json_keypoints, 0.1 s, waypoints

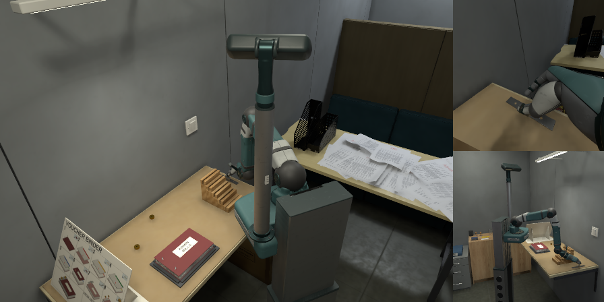R 657 25 53, 54 52 -66, 70 -72 0, 14, tips 15 27 125, 15 67 125, 6 43 74. Base. Camera -771 536 1188, 79 -28 -54, -36 -93 -4
{"arm": {"points": [592.0, -37.0, 132.8, 644.9, 37.5, 53.2, 668.2, 13.4, 53.2], "thumb": [15.2, 26.6, 124.6], "index": [15.4, 66.9, 125.4], "middle": [6.5, 43.4, 74.4]}, "base": [0.0, 0.0, 0.000]}

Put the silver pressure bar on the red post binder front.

{"arm": {"points": [592.5, -37.3, 116.6, 645.1, 37.3, 36.9, 668.6, 13.0, 36.9], "thumb": [15.4, 26.2, 124.7], "index": [15.2, 67.3, 125.4], "middle": [6.2, 43.8, 74.7]}}
